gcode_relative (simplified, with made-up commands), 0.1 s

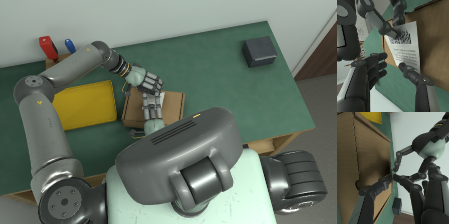R 477 50 944, 95 1 -30, 30 -1 95, 0, tips 0 -8 144, 23 81 144, 0 5 146, -23 77 145. L 551 28 949, -30 -68 -67, 27 62 -74, 26, tips 0 22 145, 23 -21 146, 0 -21 146, -23 -21 146. Base. Camera -19 50 2004, 41 -5 -91, -13 -99 0

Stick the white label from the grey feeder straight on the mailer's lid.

T2 G91 G1 X0.1 Y0.1 Z-4.5 A0.0 B0.0 C0.0 S26.4
